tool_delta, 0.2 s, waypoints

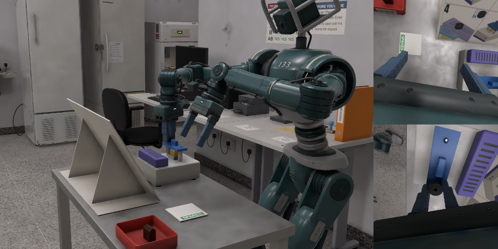R -58 372 1443, 0 100 0, -57 0 -82, 26. L 19 311 1212, -44 88 -18, -39 -1 92, 110. Base. Camera 503, 0 22 98, 100 -1 0

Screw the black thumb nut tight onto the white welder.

R500500500500500556492 L500500500 B500500500
